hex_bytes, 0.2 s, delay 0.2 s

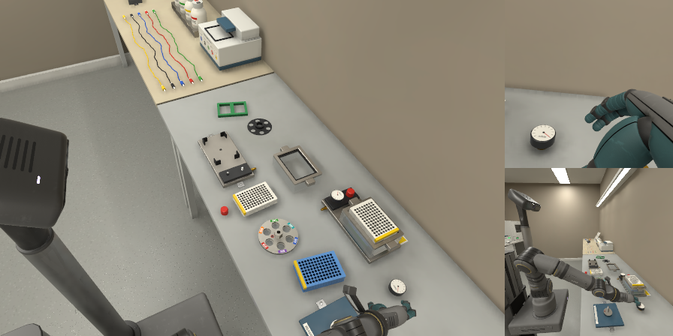R 342 860 318, 20 80 56, 98 -19 -8, 63, tips 13 1 104, 18 78 105, 3 77 105. Base. Camera 1820, 1 75 66, 100 -1 0

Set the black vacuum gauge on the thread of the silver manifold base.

8869339239205F4646355800800800800800800800800800800800800
